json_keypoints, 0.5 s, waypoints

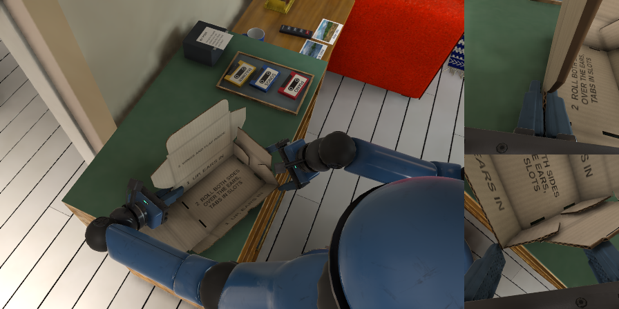R 379 -58 71, 53 15 -84, 84 -22 49, 94. L 530 158 42, 4 -91 -41, -100 -7 5, 6. Base. Camera 134 350 903, 37 -37 -85, -71 -70 0
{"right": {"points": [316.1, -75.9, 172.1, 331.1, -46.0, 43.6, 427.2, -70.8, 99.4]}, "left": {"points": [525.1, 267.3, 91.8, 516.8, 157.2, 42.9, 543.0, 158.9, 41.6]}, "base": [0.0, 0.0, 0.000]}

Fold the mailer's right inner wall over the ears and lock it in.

{"right": {"points": [342.8, -48.8, 179.9, 357.5, -27.4, 49.6, 452.7, -54.5, 105.6]}, "left": {"points": [539.1, 262.3, 93.5, 518.7, 158.4, 36.1, 538.6, 156.8, 35.3]}}
